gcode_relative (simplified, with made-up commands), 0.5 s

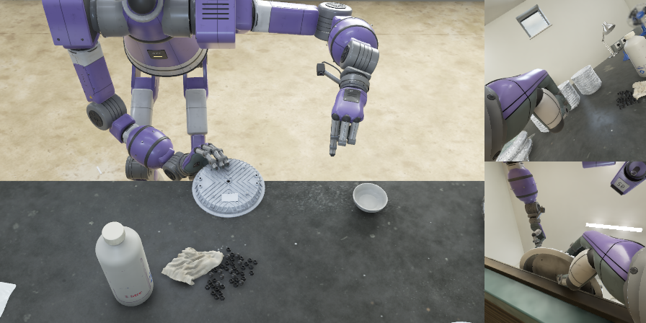R 434 204 22, 78 61 15, -25 8 97, 27, tips 15 28 123, 20 70 126, 5 69 125, -13 68 122. L 539 451 218, 55 -15 -82, -79 21 -57, 0, tips 21 -44 80, 18 -48 125, 6 -44 74, -10 -40 67. Camera 1236 244 1003, -65 1 -76, 0 100 1

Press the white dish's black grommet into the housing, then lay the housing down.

T1 G91 G1 X0.4 Y0.1 Z-0.3 A0.0 B0.0 C0.0 S52.7
T1 M100 (thumb) -0.4 -7.3 1.0
T1 M100 (index) 1.0 1.2 0.2
T1 M100 (ring) 0.2 1.2 0.0
